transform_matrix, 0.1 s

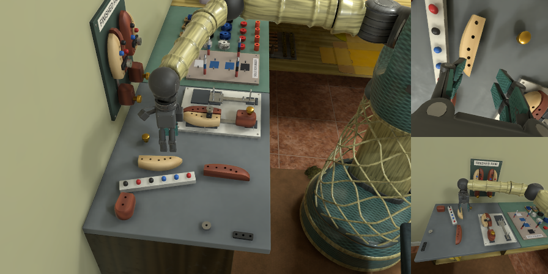R 796 -533 92, -1 0 -100, -76 -65 1, 61. Base. Camera 1351 99 953, -53 -46 -71, -66 75 2
matrix: 0.646 -0.763 -0.012 0.796 -0.763 -0.646 0.001 -0.533 -0.009 0.009 -1.000 0.092; gripper: 0.061
base: 0.000 0.000 0.000

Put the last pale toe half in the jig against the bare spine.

matrix: 0.653 -0.758 0.000 0.826 -0.758 -0.653 -0.003 -0.531 0.002 0.002 -1.000 0.080
base: 0.000 0.000 0.001
